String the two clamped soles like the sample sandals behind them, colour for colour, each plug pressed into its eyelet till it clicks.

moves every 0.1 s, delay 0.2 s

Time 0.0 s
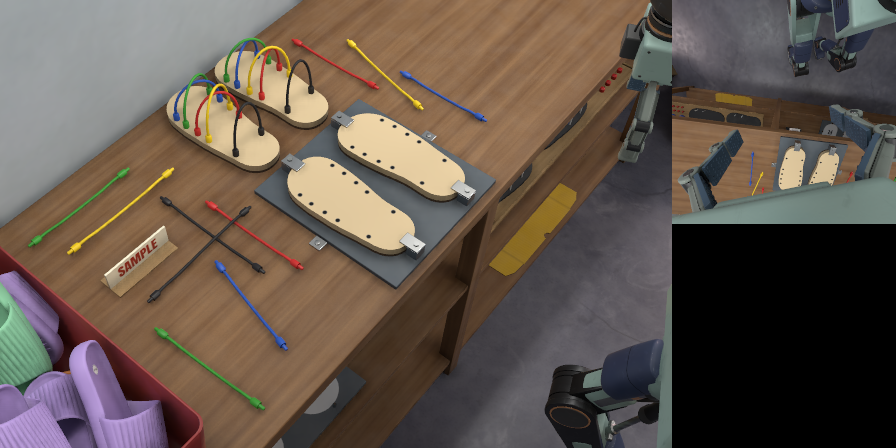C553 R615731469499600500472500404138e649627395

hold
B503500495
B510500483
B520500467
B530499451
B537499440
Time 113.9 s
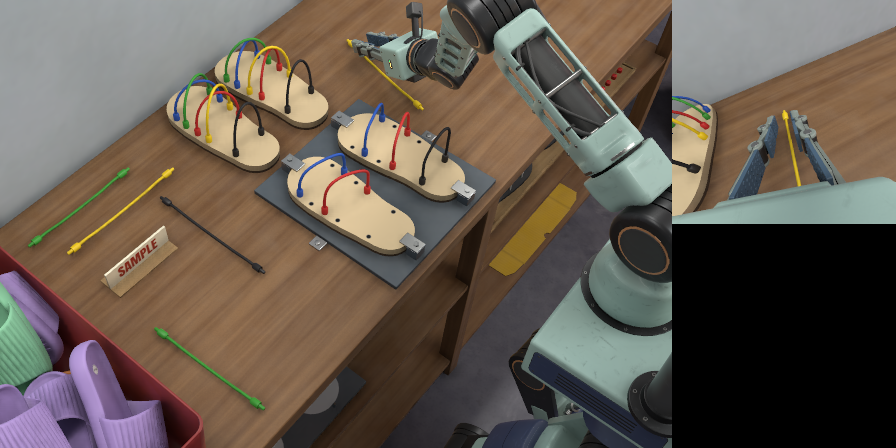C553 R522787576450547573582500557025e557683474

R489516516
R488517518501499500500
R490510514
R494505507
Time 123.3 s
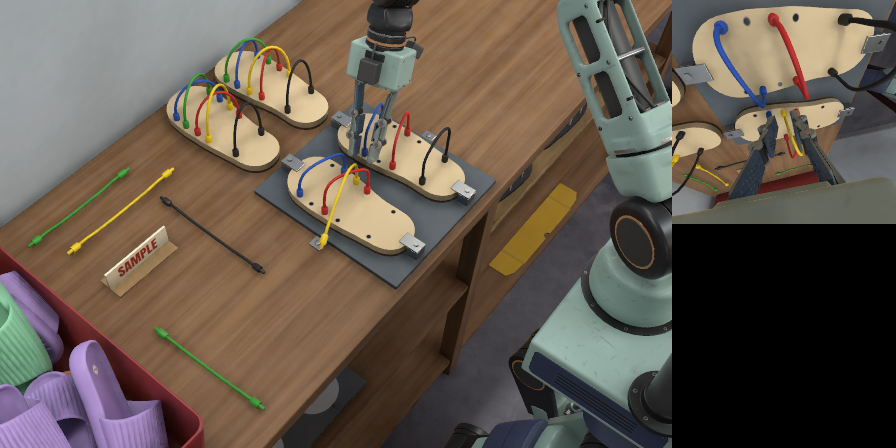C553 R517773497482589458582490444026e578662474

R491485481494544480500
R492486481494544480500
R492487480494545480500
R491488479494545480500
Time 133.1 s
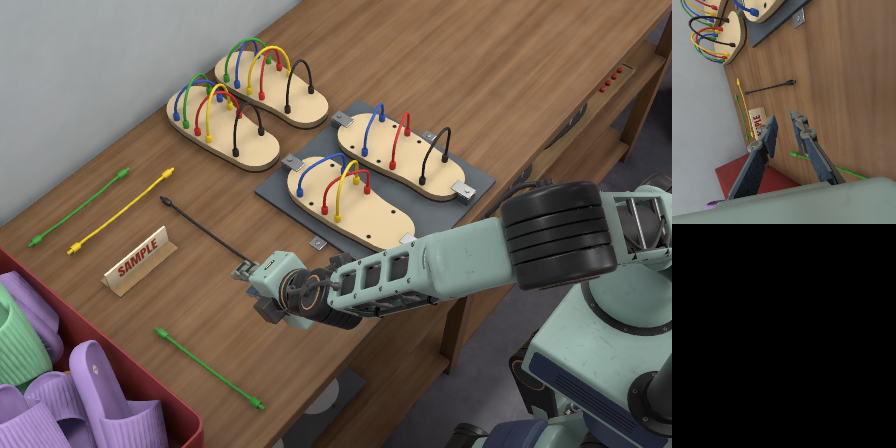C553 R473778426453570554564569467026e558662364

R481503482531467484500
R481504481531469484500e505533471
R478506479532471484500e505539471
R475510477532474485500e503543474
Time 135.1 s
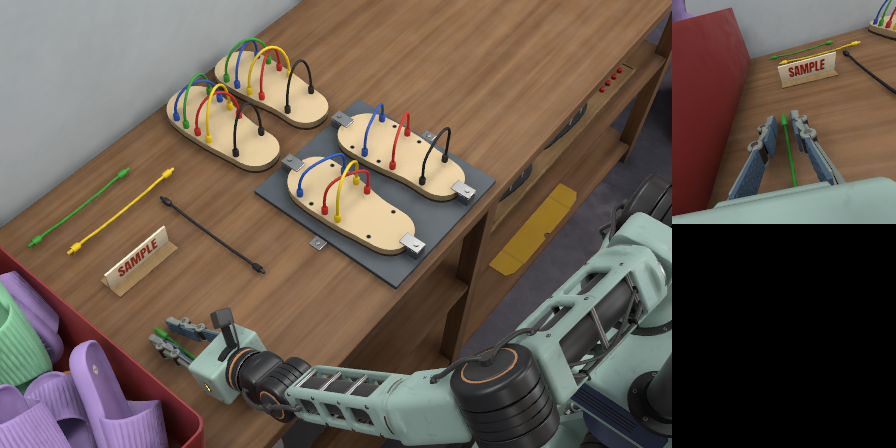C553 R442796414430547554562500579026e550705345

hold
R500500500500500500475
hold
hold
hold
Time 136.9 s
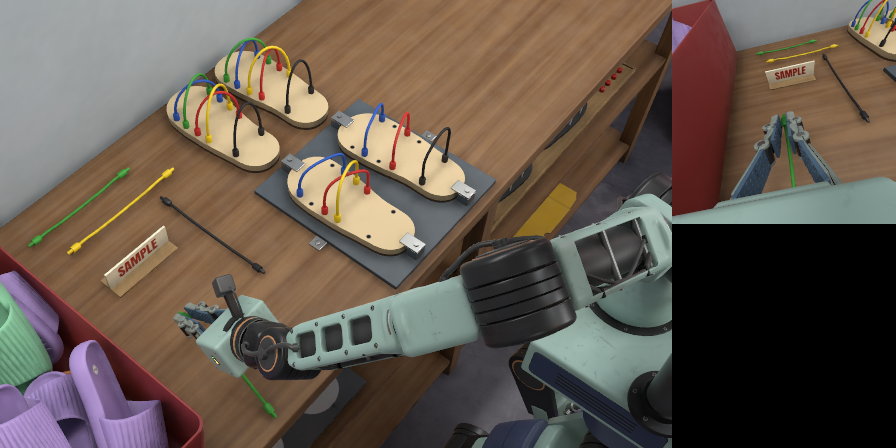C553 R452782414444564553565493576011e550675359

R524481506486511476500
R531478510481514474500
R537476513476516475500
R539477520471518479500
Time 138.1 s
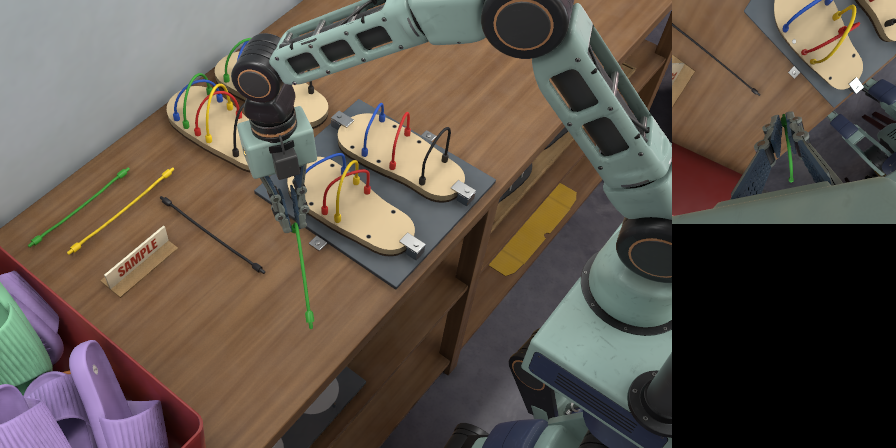C553 R490759448508599488596495528011e558649434

R516500562501522500500
R516502561501520500500
R516504561501517500500
R515507560500513500500
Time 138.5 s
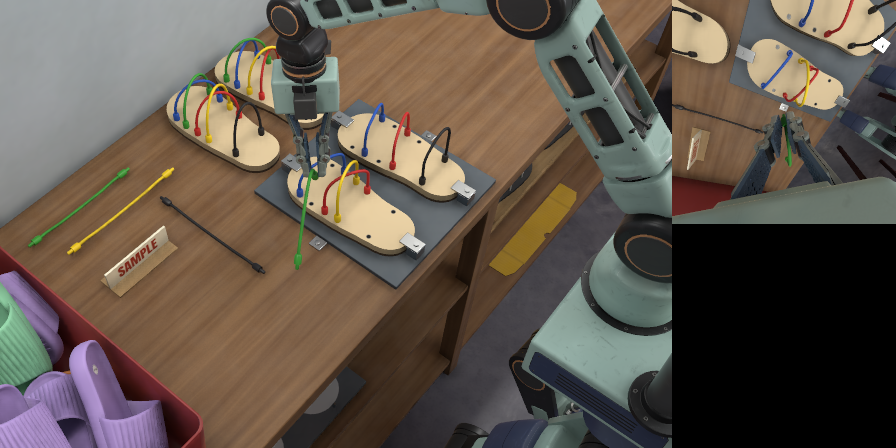C553 R497758475504599486600495496011e561649442

R514513556498509500500
R510527538490505504500
R505537518481502508500
R502537507480501509500
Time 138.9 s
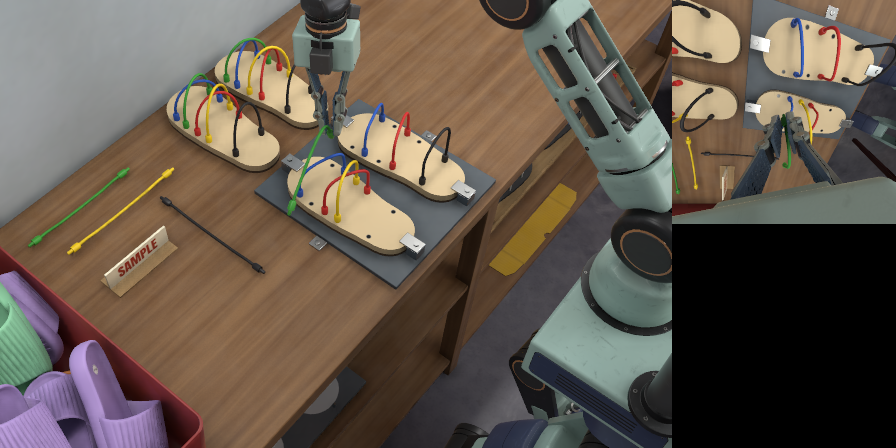C553 R504763500501598482597495478011e561657455

R501531503483501507500
R500523500490501505500
R500517500496500502500
R500508500
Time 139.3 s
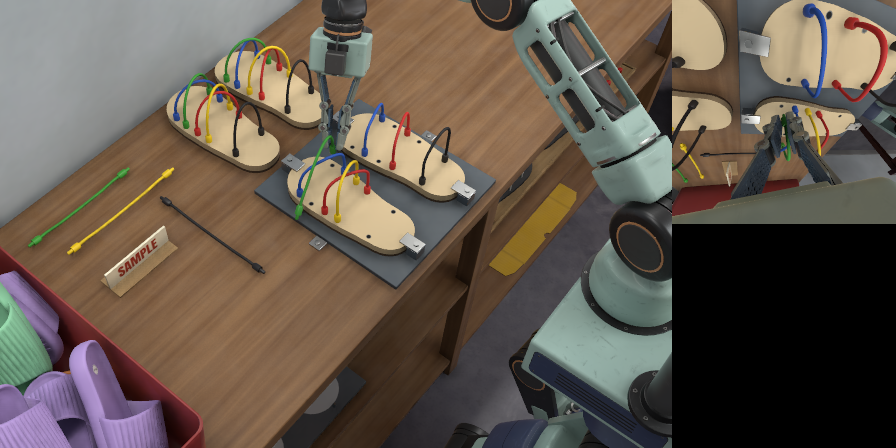C553 R505777503491589456597499477011e564674474

hold
R500500500
hold
hold
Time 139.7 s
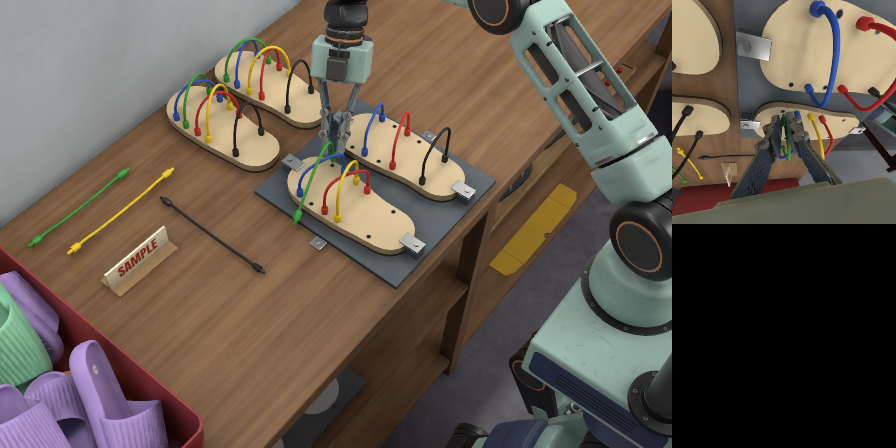C553 R505780503490589455597500478011e564678476

hold
hold
hold
R500502500499500501500
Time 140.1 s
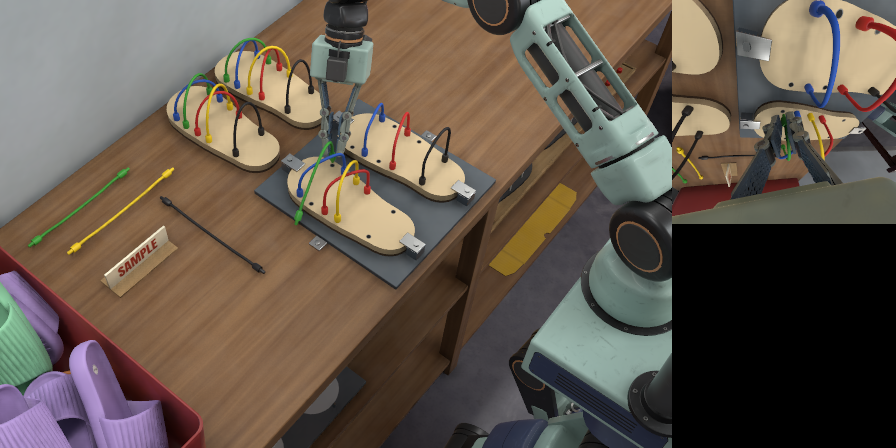C553 R504780503490589455597500478011e564678476

R500504500
R500505500
R499504500
R499505500
R500505500
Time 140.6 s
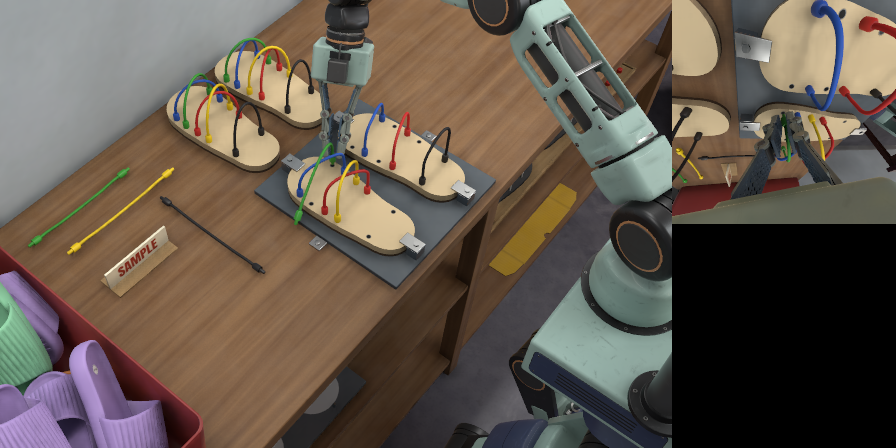C553 R505782503489588454597500478011e564679477

R500505500
R500506500
R500507499
R501507499
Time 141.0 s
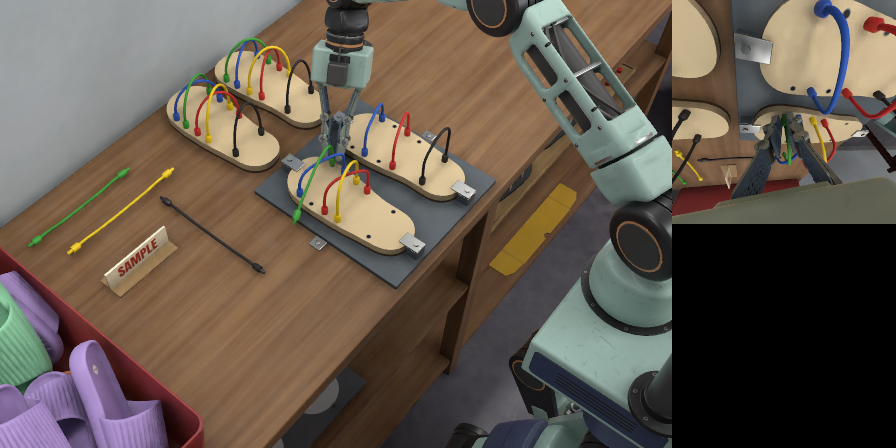C553 R504783503489588454597501478011e564680477

R501509499e496503498
R501510499
R501510499
R501510499
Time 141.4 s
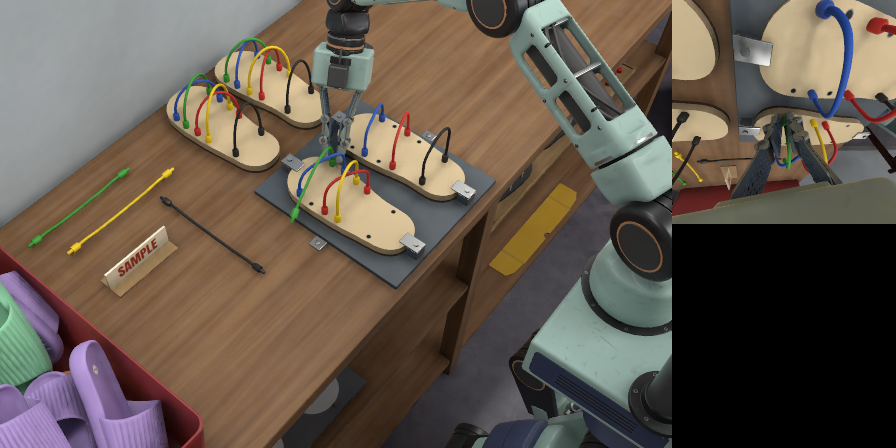C553 R504785503488588454597501477011e563681477

R502513498
R502514498
R499501501500500500500
R500500500500500499500
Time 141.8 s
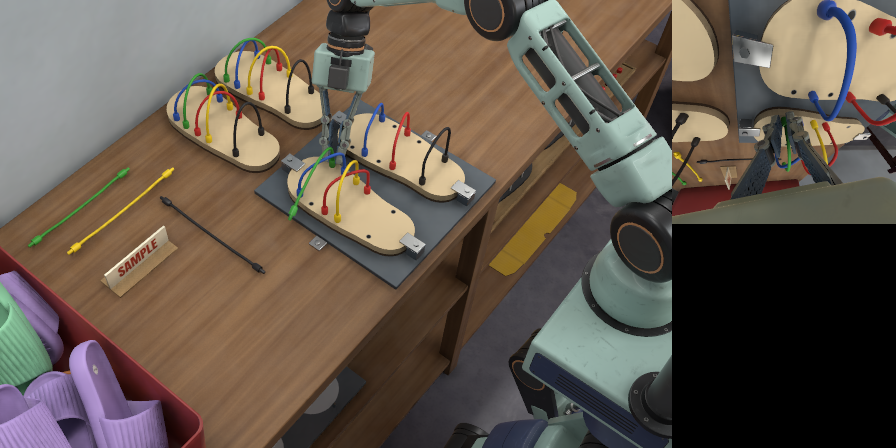C553 R505785503488588454597502477011e563681478

R500500500501500499500
hold
R500500500
hold
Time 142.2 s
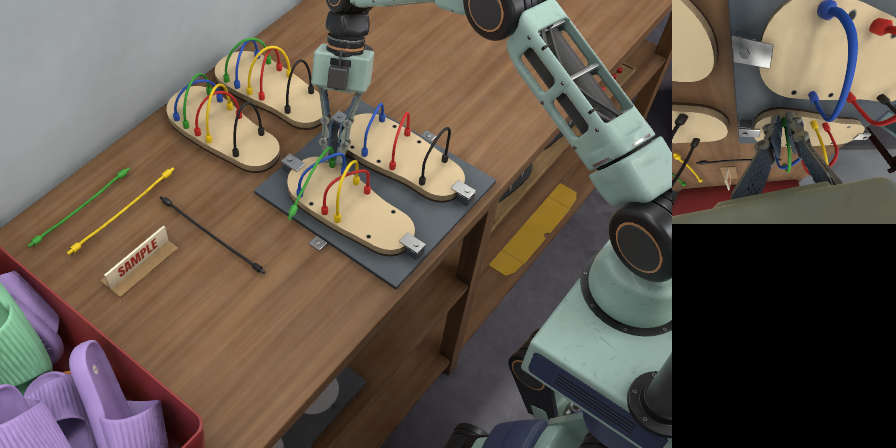C553 R504785503488588454597501477011e563681477

R500500500500500500510
R500500499500500499505
hold
hold
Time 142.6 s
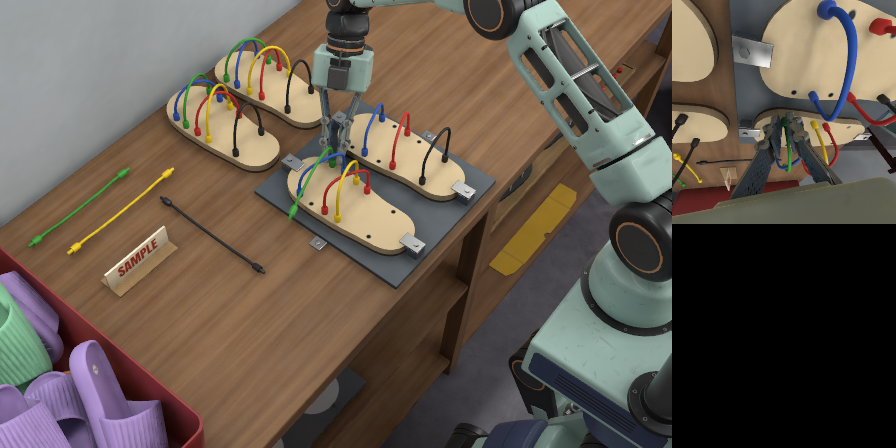C553 R505785503489588454597501477013e563681477

hold
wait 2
R501487505500502500500
R501473510500506498510
R500466507498519491500
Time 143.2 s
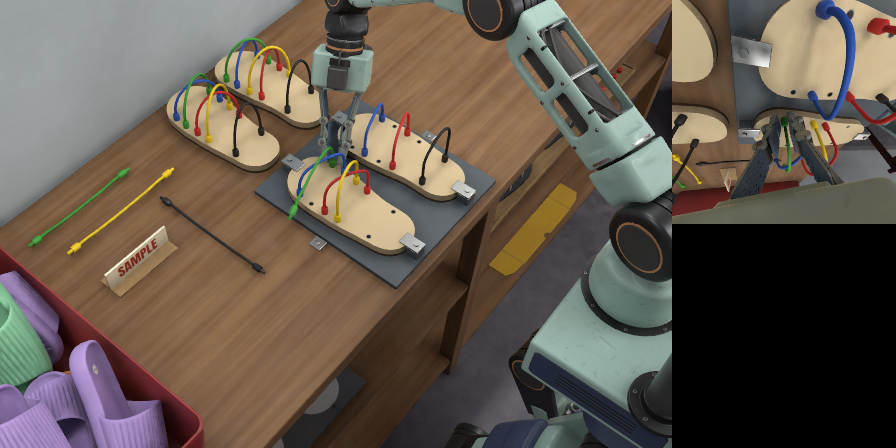C553 R505785503489588454597500477016e562681477

R498469498496532485500
R496476493495539482500
R496481491494541481500
R496485490493541480500
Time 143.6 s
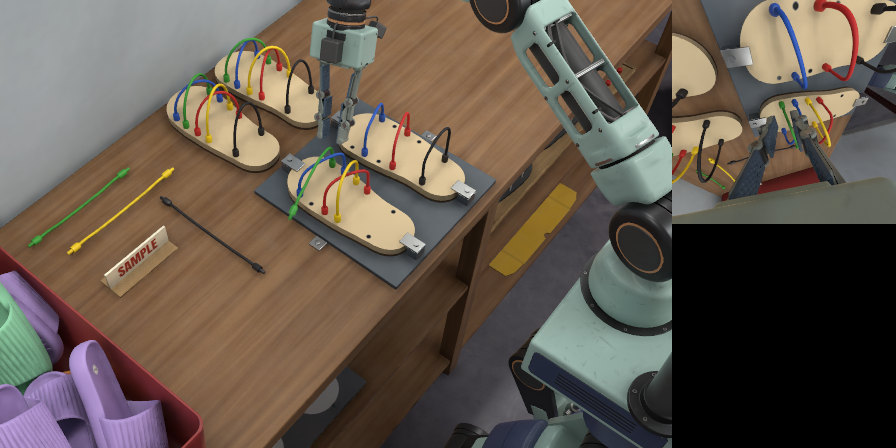C553 R504771504487588455583484446026e564675474

R495487489493541480500
R494489488493541480500
R494490487492542480500e492491485
R494492486492542480500e491491484
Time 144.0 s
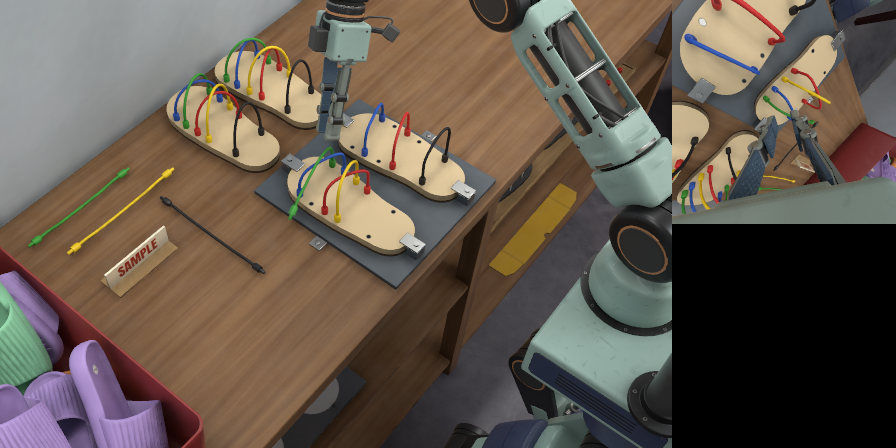C553 R502765500485587454529459414026e562670469

R493494484492541480500
R493496484492540480500
R493498484491541480500
R493500484490541480500
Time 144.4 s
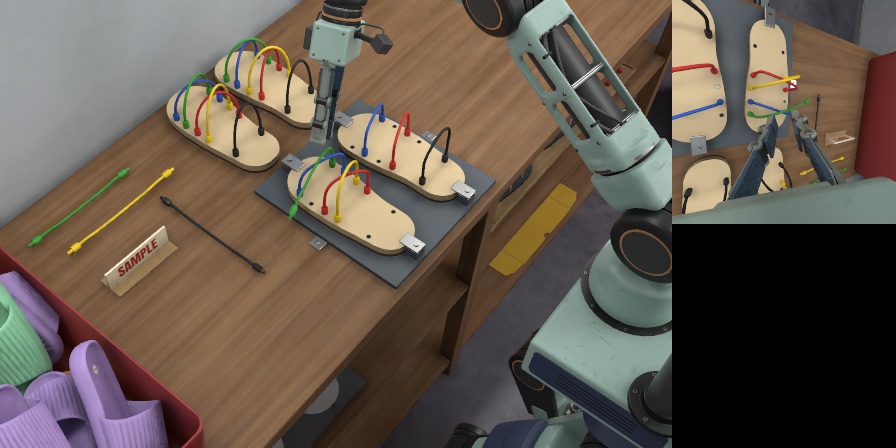C553 R499762493482586453463450422026e558665462

R493501484490541480500
R493502484490541479500
R493502483490540479500
R492502482490540480500
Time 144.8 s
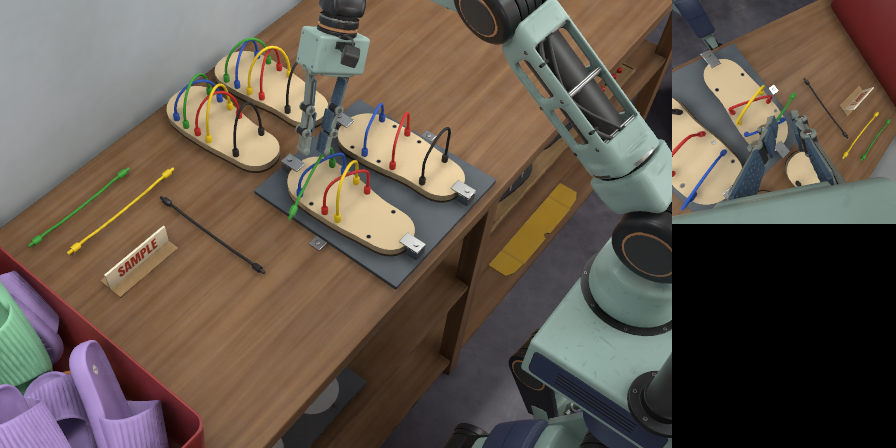C553 R496762486479585451413461469026e556663456

R491503481490539481500e490498483
R491507481491533483500
R491513482492525487500
R494516488495515492500
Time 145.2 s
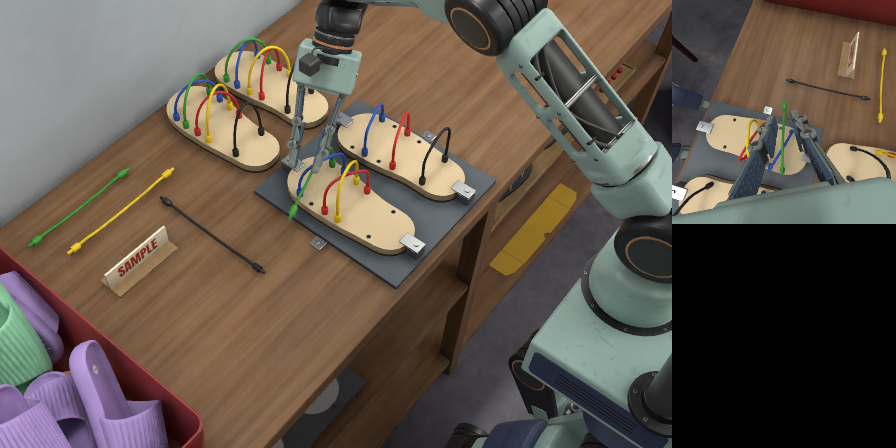C553 R493763478476584451405489528026e552661449

R498515493
R499509497
R500504499
hold
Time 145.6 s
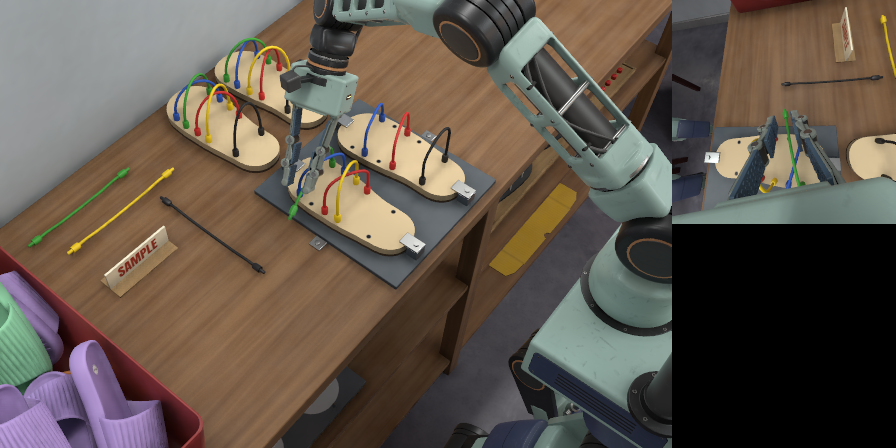C553 R491769474475583450411501545026e549663447

hold
R497510496501501500500
R495521491502501500500
R494522489
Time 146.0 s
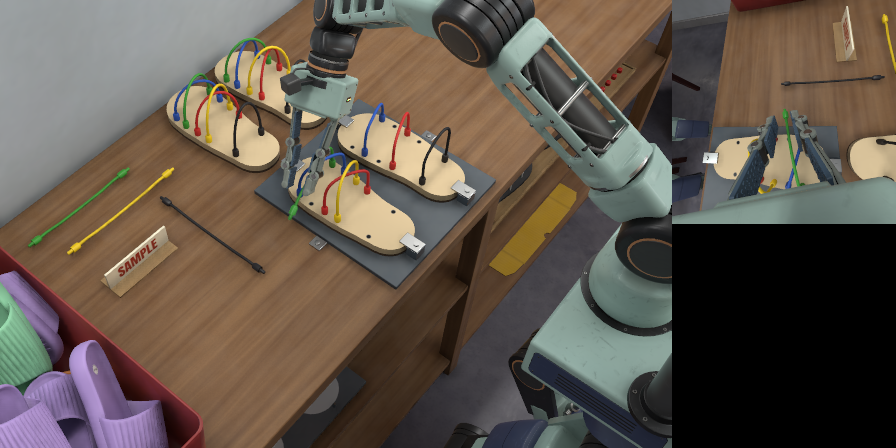C553 R491770474475583451411500545026e549664447

R495516492
R498509495
R499504498
hold
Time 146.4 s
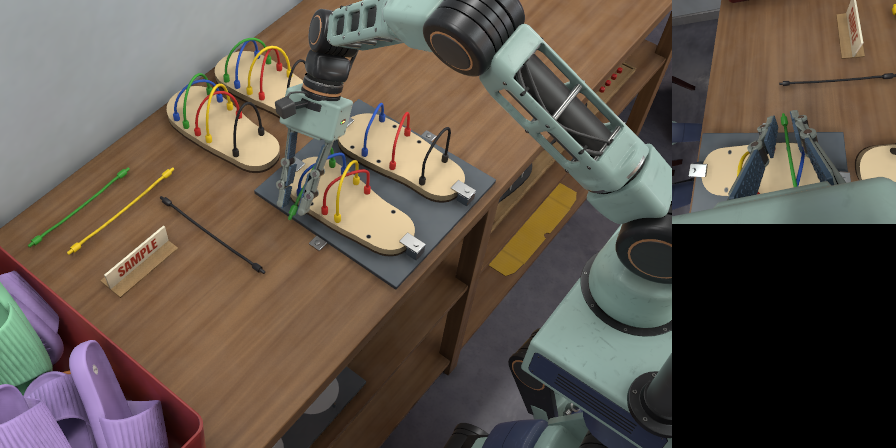C553 R488778470475584452411500546026e546666446

hold
R500499501500500500475
hold
hold
hold
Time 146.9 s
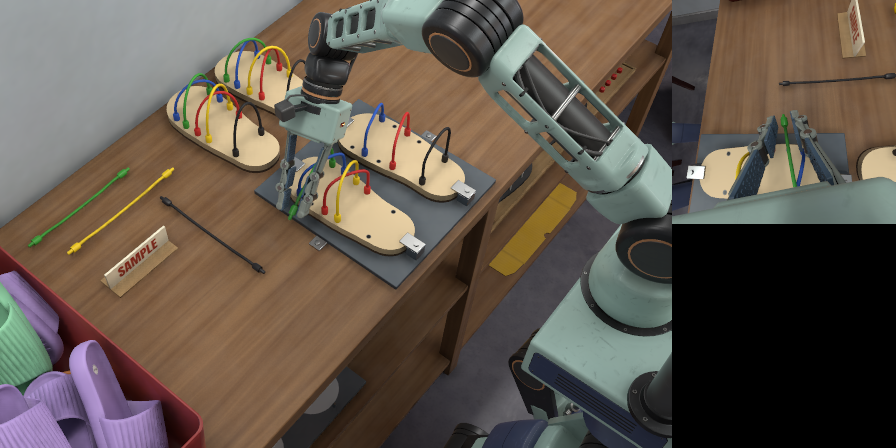C553 R488779469475584452411500546024e546666446

hold
hold
hold
hold
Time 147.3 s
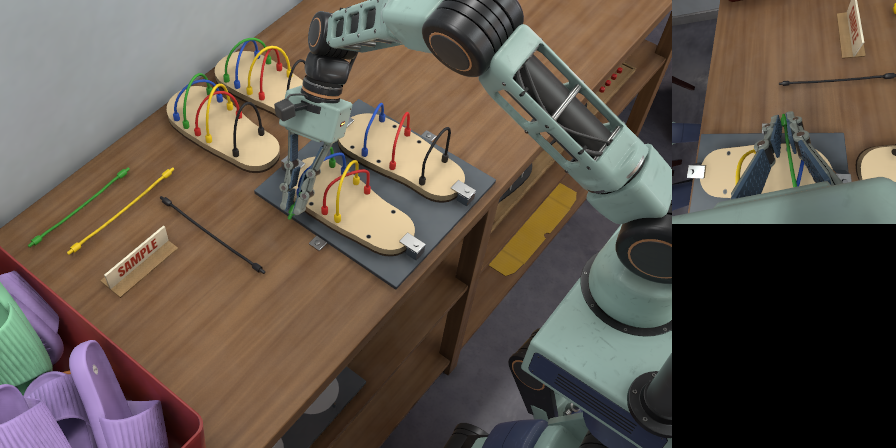C553 R488779470475584452411500546011e546666446

R505498505504500499500
R510496510511499496500
R509497508524496491500
R505499502536494486500
R502500499541493483500
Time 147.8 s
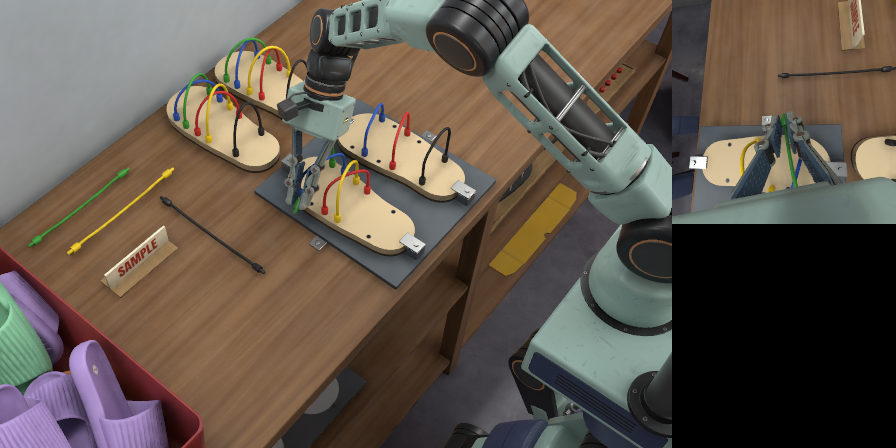C553 R491778472479590462411498545011e547664443

R501500500542493483500e486502419
R501502502539494483500e484517425
R501502502536494484500
R501505503524496489500
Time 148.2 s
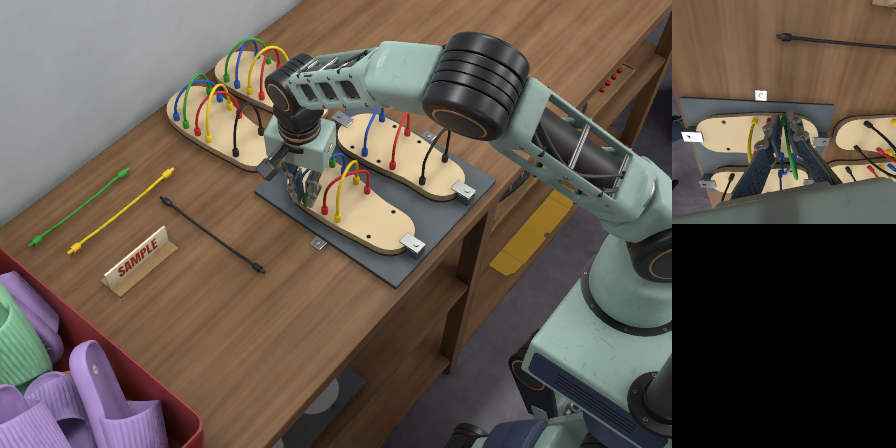C553 R493779472503599516406497534011e543659413

R502508504512498495500
R504507505
hold
hold
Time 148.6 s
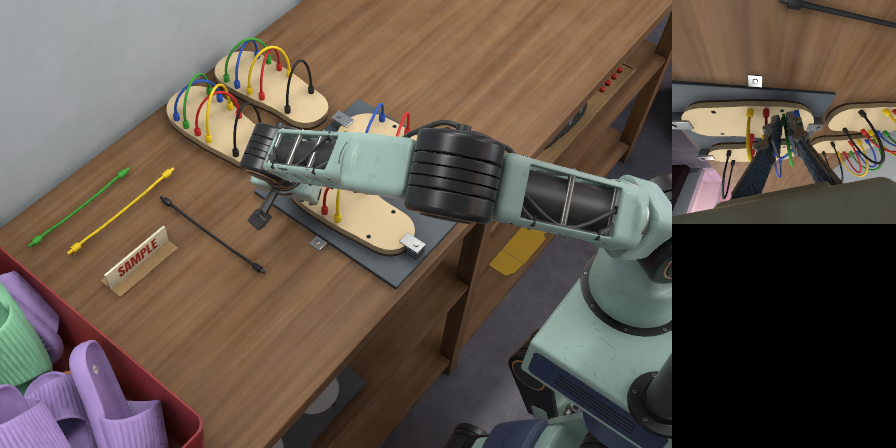C553 R494782474515588545404501529011e537670392

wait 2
R500502500
R500504500
R500505500500500499500
R500505500
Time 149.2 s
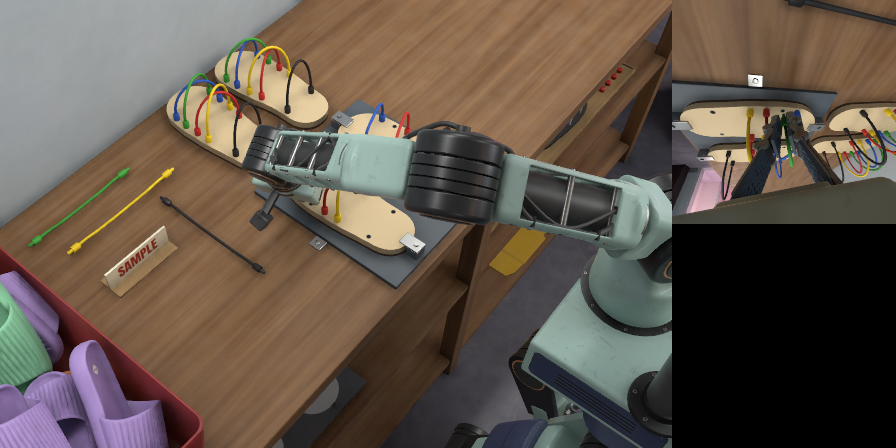C553 R494782474514588544404501529011e536671392

R500505500
R500505500
R500505500
R500505500
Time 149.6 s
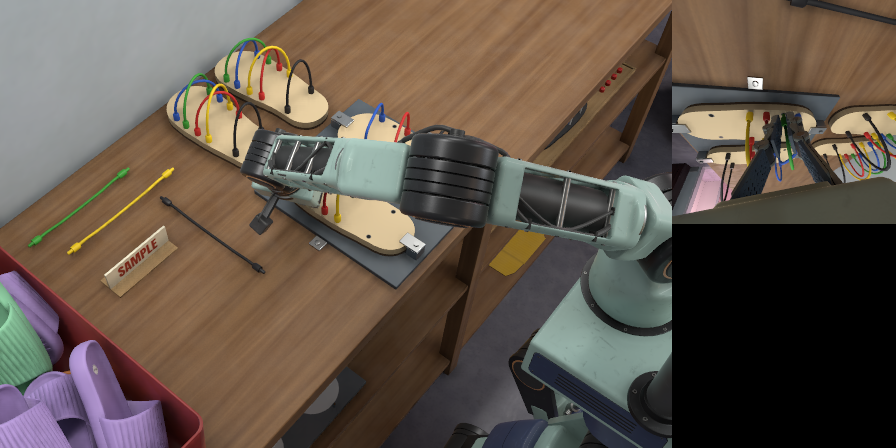C553 R494785474515588544404502529011e535672392

R500506499
R501508499
R501509499
R501510499
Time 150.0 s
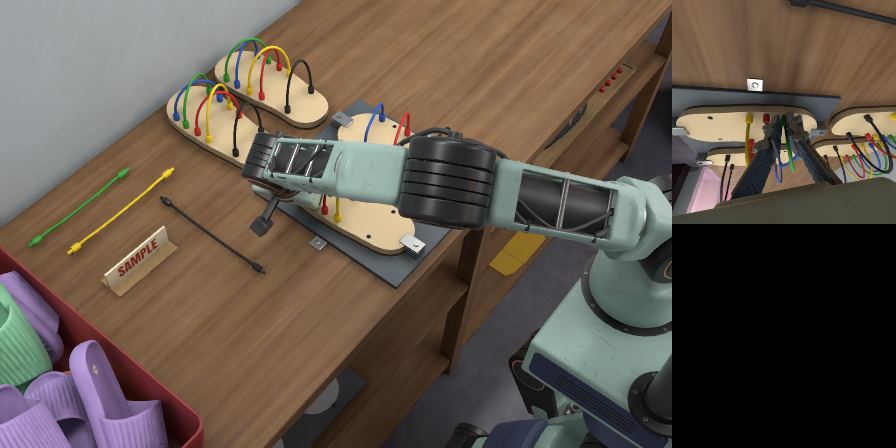C553 R494786474515588545404502529011e535673392

R501510499
R501510498
R501512498
R502514498
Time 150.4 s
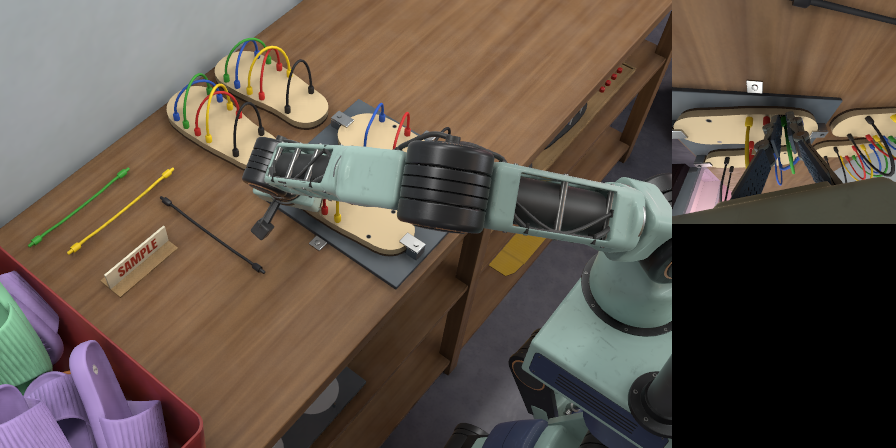C553 R494787474515588545404501529011e534674391

R499501500500500500500
R500501500499500500500
hold
hold
